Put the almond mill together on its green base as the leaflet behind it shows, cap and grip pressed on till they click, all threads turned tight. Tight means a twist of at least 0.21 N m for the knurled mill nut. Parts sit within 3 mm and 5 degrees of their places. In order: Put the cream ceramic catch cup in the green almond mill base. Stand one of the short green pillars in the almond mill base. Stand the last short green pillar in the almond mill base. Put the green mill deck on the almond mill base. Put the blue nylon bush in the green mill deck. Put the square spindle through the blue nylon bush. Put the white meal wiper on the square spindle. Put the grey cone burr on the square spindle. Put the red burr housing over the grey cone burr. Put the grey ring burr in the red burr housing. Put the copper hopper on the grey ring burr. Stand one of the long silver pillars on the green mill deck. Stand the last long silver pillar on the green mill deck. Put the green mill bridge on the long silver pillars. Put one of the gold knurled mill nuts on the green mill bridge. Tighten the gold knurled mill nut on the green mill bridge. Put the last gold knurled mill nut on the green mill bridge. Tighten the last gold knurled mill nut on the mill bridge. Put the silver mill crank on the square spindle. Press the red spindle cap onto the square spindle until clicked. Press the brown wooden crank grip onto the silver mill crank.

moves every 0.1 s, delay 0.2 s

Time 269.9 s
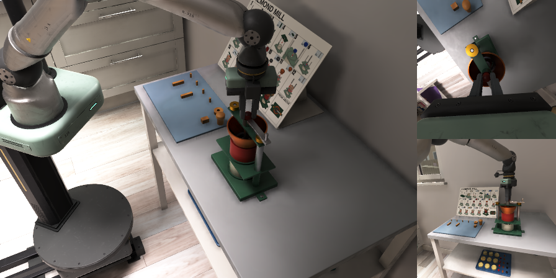C546 R520648415501600500600499503017e434571438

R500501501500500500510
hold
R500500500
hold
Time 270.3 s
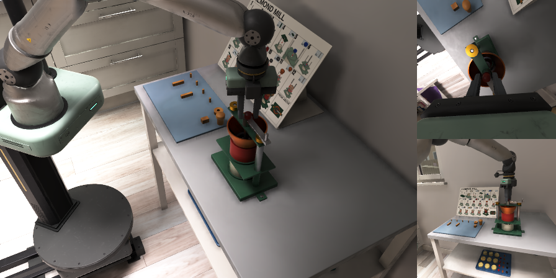C546 R520648416501600500600499504027e434571438

hold
hold
R500495500
R499489502
R497484510
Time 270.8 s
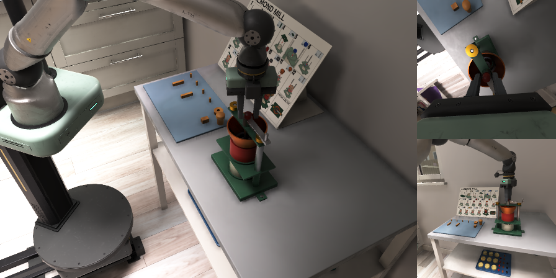C546 R520647415501600500600499503027e434570438

R494482522498498500519
R489487536496497500500
R486496547496496500500
R485508549496496500500
